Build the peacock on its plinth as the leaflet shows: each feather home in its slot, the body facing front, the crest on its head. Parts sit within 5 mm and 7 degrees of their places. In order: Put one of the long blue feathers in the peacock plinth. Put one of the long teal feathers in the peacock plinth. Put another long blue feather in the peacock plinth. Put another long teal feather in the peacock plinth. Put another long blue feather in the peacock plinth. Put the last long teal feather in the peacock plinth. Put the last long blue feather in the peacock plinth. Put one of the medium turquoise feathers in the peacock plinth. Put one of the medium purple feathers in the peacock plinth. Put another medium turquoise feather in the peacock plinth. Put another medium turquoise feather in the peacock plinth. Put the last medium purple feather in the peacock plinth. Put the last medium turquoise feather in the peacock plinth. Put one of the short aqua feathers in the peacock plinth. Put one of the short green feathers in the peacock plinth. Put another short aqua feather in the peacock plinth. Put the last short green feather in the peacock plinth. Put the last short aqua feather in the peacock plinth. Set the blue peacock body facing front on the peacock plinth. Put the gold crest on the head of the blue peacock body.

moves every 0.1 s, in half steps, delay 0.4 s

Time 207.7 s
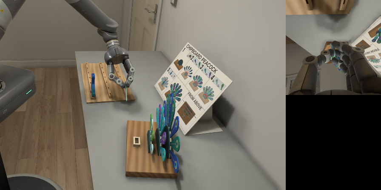C532 R499638492538567437592479532000t500490675i530504676m500511679r470506676e406531497

R546508424488500495500
R537510438491500496500
R525508453
R515508469
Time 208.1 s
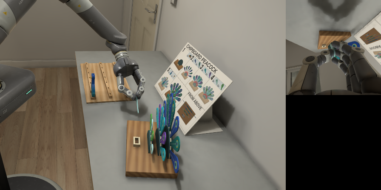C532 R512640471539557428592479533000t500490675i530504676m500511679r470506676e413537499

R506504486
hold
hold
R500500500
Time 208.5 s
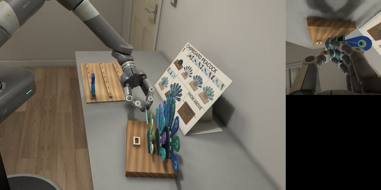C532 R519642458540552425591479534000t500490675i530504676m500511679r470506676e418541499

hold
R501502497
R499504494501498497500
R497506490500496496500
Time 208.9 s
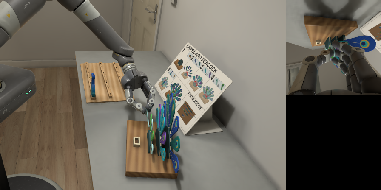C532 R520642457541552425591478535000t500490675i530504676m500511679r470506676e418541499

R498506492
R500506491500498500500
R501506488
R501504488
R501504493
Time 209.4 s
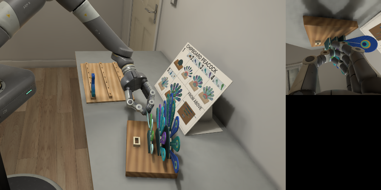C532 R519643456543551426590477536000t500490675i530504676m500511679r470506676e417542500

R502504495
R503504496
R505502497501496497500
R507500496501490493500
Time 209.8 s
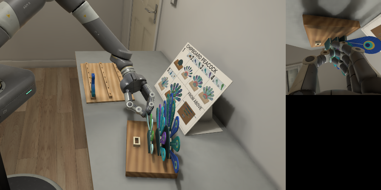C532 R520644454543551426590477537000t500490675i530504676m500511679r470506676e418542500

R505500497500488491500
R504502495500486491500
R506504495500484491500
R505506493500488491500
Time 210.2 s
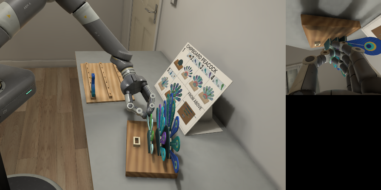C532 R521645453546551427589475539000t500490675i530504676m500511679r470506676e417543501

R504506491501492493500
R504506491500494496500t500506498m500487495
R503506489501496497500
hold
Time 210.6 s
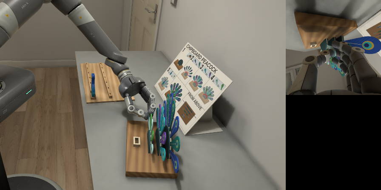C532 R522646452556547432583470548000t500490675i530504676m500512679r470506676e411546504

R501500497500498500500
hold
hold
Rt500505498m500487494
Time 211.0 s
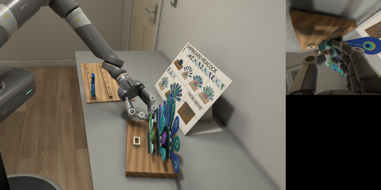C532 R523647450560546434580467550000t500490675i530504676m500512680r470506676e410548506

R500500500t500502499m500494498
R497500499t500499500m500501500
Rt500498500i500502500m500502500r500502500
R497500499t500497500i500504500m500503500r500504500
R498500501t500496500i500505500m500503499r500505500
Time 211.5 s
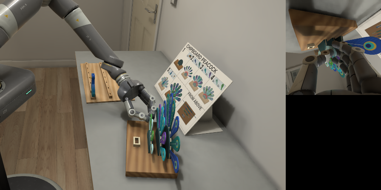C532 R523647450560546435580467551000t500490675i530504676m500513680r470506676e410548506

R497494511t500493500i500508501m500505499r500507501
R496486522i500508502m500502499r500506502
R490478532499496503500t500496501i500507502m500500499r500505502
R480472535499490507500r500504501
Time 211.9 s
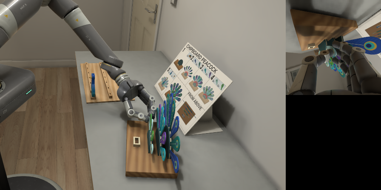C532 R522647450560546435580467551005t500487675i530507676m500516680r470509676e409548506

R473466535500484509500i500503501
R472464533501480511500m500499499
R474466527501484511500
R477470521499490507500
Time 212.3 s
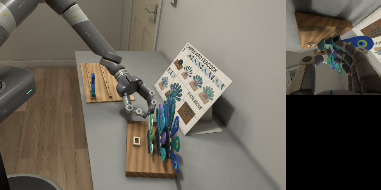C532 R520643457562547437578469554012t500482676i530515678m500518679r470515678e405542504

R486482512
R496494505
hold
hold
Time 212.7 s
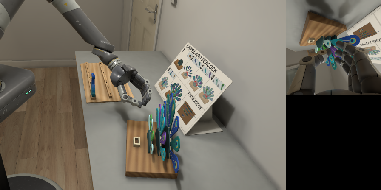C532 R514635463566552445573474563012t500482676i530516678m500516678r470516678e398531499

Rt500499500i500501500r500501501
Rt500489504i500516504m500511504r500515504
Rt500470507i500553505m500534507r500548506
Rt500441504i500581494m500554504r500581495
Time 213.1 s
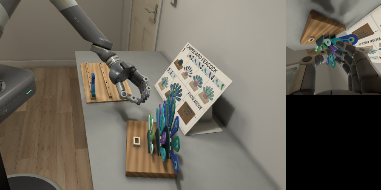C532 R514635464565552445573475563012t500482676i530516678m500516678r470516678e397530499

Rt500439498i500588478m500558497r500584481
Rt500449493i500554480m500545493r500556480
Rt500472493r500526486
Ri500513490r500515489
Ri500511491r500512491
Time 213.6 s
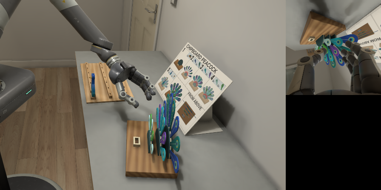C532 R514635464565552445573475563086t500446684i530577682m500556685r470575683e397530499

R498498501t500502499m500496500
R485496510501496502500t500510499m500488500
R469494523500492504500t500510499
R454490533501484511500t500509499m500490500
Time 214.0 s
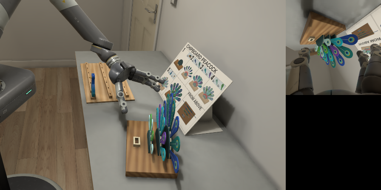C532 R514635464566552445573475563152t500409677i530619662m500590678r470617663e397530499

R446486540501476515500t500508499m500490499
R446486535500470518500t500507500m500489500e471434445
R450488533500470521500t500507500m500489500e494426429
R456490532500470521500t500507500m500488500e511428417
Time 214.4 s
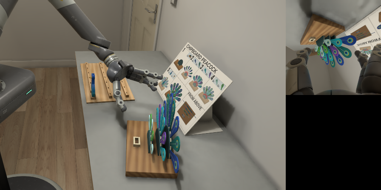C532 R509634468567554448571476567137t500418677i530622659m500578679r470625657e392525496

R458490531501468520500t500507500m500489500e519432411
R459490529501468520500t500507500m500489500e524440408
R460490528501470520500t500508499m500488500e527448409
R463490528501470520500t500509499m500488500e522458416
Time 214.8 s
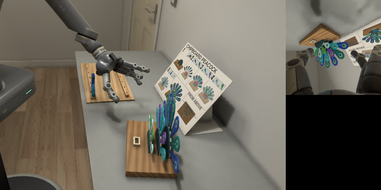C532 R497631476568563464556486581116t500426676i530622659m500566678r470625657e389510482

R463490528502470521500t500509500m500488500
R460492528500470522500t500509500m500488500
R463492528501468520500t500510500m500488500
R463492528501468520500t500510500m500488500
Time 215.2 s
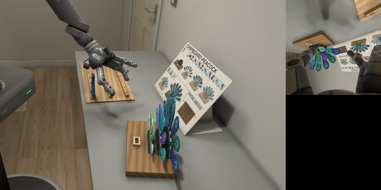C532 R488629484565573481536492593094t500434676i530622659m500552678r470625657e393499462

R461492529500470522500t500509500m500489500
R460492532500470522500t500511500m500494500
R459494533502468521500t500512500m500496500
R455494535502470521500t500512500
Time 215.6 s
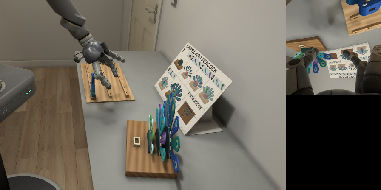C532 R479627491556583496513496599070t500444676i530622659m500538678r470625657e394494449

R452496537501470520500t500512500
R452500539500474518500t500501500m500498500
R456506537501480515500t500503499i500501499m500494498r500498502
R468516526501486511500t500504500i500503497m500500499r500500499
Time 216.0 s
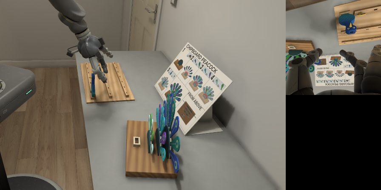C532 R470626498542590508490496599050t500456676i530622659m500530678r470625657e394492441

R481520515501494506500m500501500
R492514506500498504500t500505500m500503501r500501499
Rt500501499i500503497m500499500r500503498
Rt500505498i500501499m500492498r500502499
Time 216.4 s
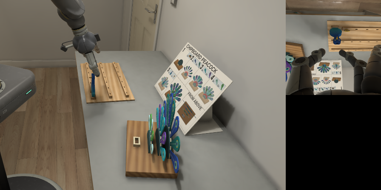C532 R459626506530594515472493596041t500462676i530621660m500526677r470624657e395492441

Rt500502500i500505496m500501500r500503497
R500502500
R500518500i500504496
R500534500r500503497
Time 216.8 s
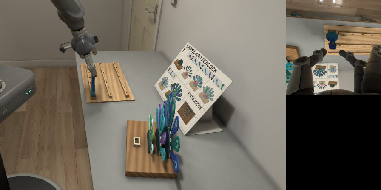C532 R458629507528595516470493595038t500467676i530621660m500528678r470623659e396492442

R500546500500502500500
R500550500
R499544498
R501532497501500502500
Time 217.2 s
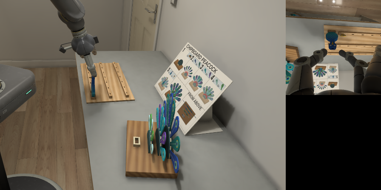C532 R458631507527595516471493595037t500469676i530625657m500529678r470622659e398493445

R499516498
hold
hold
Rt500504500m500497500r500503498
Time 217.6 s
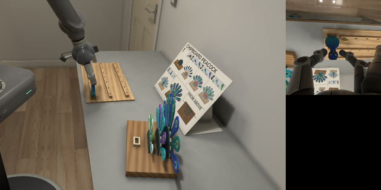C532 R458641507527595515472493596037t500469676i530625657m500529678r470622659e402496452

Rt500505500m500496500
hold
R500500500t500505500m500496500
Rt500505500m500496500
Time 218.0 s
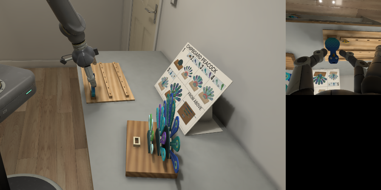C532 R458643507527595516471492596037t500469676i530625657m500529678r470622659e402496453

Rt500505500m500496500
Rt500505500m500496500
Rt500505500m500496500
Rt500505500m500496500
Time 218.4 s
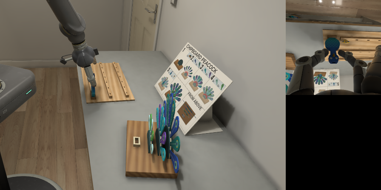C532 R458643507527595516471492596027t500474676i530625657m500524678r470624657e402496453

Rt500505500m500496500
Rt500501500m500499500
Rt500503499i500498502m500494498r500498502
Rt500506497i500493506m500488495r500493506
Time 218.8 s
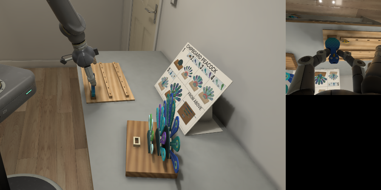C532 R458643507527595516471492596017t500480676i530625657m500520678r470625657e402496453

Rt500509496m500485494
R500498500i500492506m500487495r500492506
R500484500t500509497i500492506m500486495r500492506
R501468497i500492506r500492506
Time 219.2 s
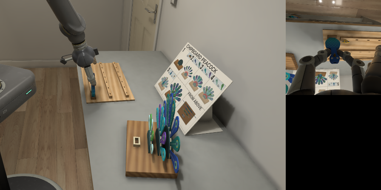C532 R458643507527595516471492596014t500481676i530623659m500518678r470623659e402496453

R506456490i500492505r500492505
R516454478500502500500i500492505r500492505
R534462453500504500500i500492505r500492505
R548472427500504500500i500492505r500492505
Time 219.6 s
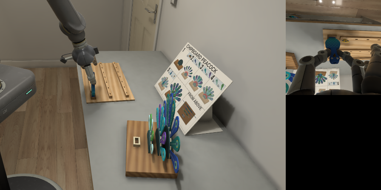C532 R458639507527595516471492596013t500482675i530613666m500518677r470613666e401495450

R556480414500506500500i500492505r500492505
R562486411500508500500i500493504r500493503
R562490411499508498500
R561494409499510498500
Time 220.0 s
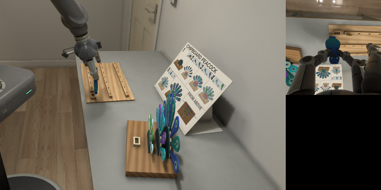C532 R463631500527595515473492596013t500482676i530605671m500518677r470605671e399493442

R561494409500510500500i500499500r500498501
R563494408498510501500
R563496408497510499500
R562498411499510498500i500498501e524504494
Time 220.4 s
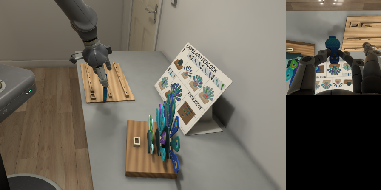C532 R478628477529595514479492598013t500482676i530597676m500518677r470596675e400491433

R559500410499508498500e529506494
R561500409499508498500e533508489
R561502409500508500500
R558502413500508500500
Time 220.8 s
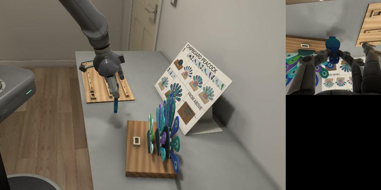C532 R492628457529595512487492599013t500482676i530596676m500518677r470595676e405492430

R552506423499506498500
R542510437499504498500
R528514458
R517516477
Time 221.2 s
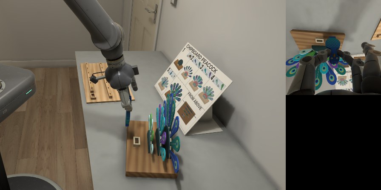C532 R505628437530595510492492599013t500482676i530595677m500518677r470595676e413494427

R506510490
R501502497
hold
hold
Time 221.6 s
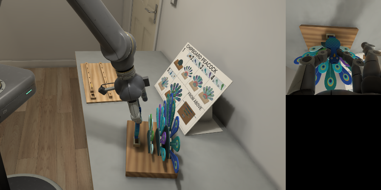C532 R512631427530595510494492599013t500482676i530595677m500518677r470595676e419496424

R499504498
R501508497500502500500
R501510497
R499508498
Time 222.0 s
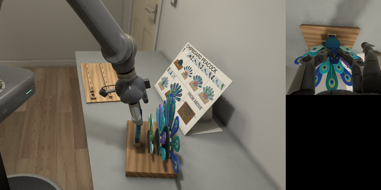C532 R512631427530595509494492600013t500482676i530595677m500518677r470595676e421497424

hold
hold
hold
R501504502
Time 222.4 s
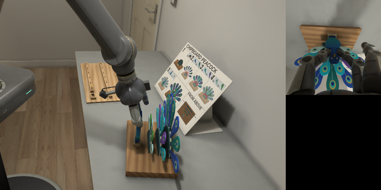C532 R513633426530595509495492600013t500482676i530595677m500518677r470595676e422497424

R501506502
R500508500
R500508500
R500510500
R500508500
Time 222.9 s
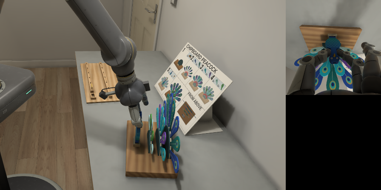C532 R513634426531595509495492600013t500482676i530595677m500518677r470595676e423498424

R500508500
R500510500
R500510500
hold
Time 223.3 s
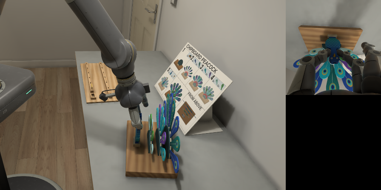C532 R513636426530595509495492600013t500482676i530595677m500518677r470595676e424498423

hold
R500500500
hold
hold
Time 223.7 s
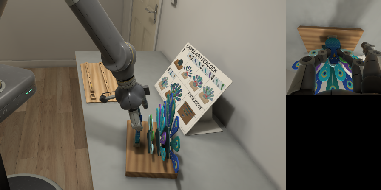C532 R513637426531595509495492600013t500482676i530595677m500518677r470595676e425499423

hold
Rt500507497m500491497
Rt500502499m500497499
Rt500499500m500501500
Rt500498500m500502500
Rt500496500m500503500
Rt500494500i500502499m500504500r500502499
Rt500489500i500516491m500509500r500515492
Rt500491500i500522487m500507500r500517491
Rt500494500i500522486r500520488
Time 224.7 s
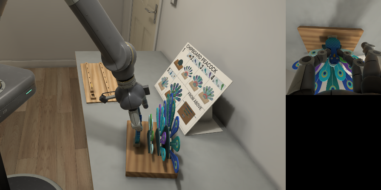C532 R513637426531595509495492600017t500480676i530595677m500520678r470595676e425499423

Ri500516489r500515489
R500496500i500510492r500511491
R497486499r500508493
R493472499i500503497
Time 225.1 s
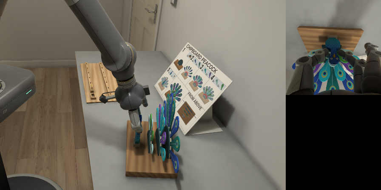C532 R513637426531595509495492600033t500471676i530611668m500527678r470609669e425499423

R491454500
R489440501i500503497
R485438501501502502500i500504496r500501499
R480442501502508504500i500504496
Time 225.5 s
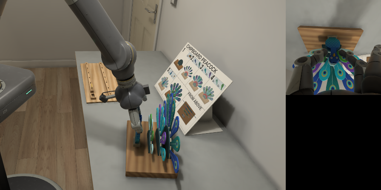C532 R512635426530595509495492600035t500469676i530622659m500528678r470622659e422497423

R476444510502516504500
R473448517505520504500i500504496
R473456521504516503500i500503497
R478468518502510504500
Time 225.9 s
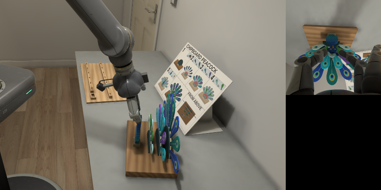C532 R509623426530595509496492600035t500469676i530622659m500528678r470624657e411493423

R488484511
hold
R500502500500500500500
R500500500
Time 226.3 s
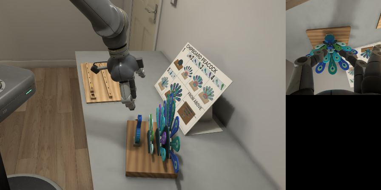C532 R503612430530595508509489599035t500469676i530622660m500528678r470625657e400490423

hold
Ri500503497
Ri500505495
Rt500496502i500503498m500504502r500498502
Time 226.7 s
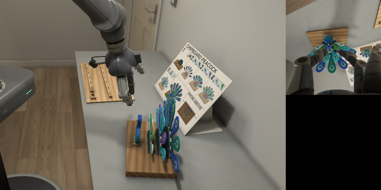C532 R502611431529595508510489599035t500469676i530621660m500528678r470625657e400490423

Rt500480506i500495504m500519505r500490509
Rt500462506i500485511m500542505r500477516
Rt500448500i500476515m500549500r500470518
Rt500456496i500477513m500544495r500474514
Rt500471495i500482509r500486506
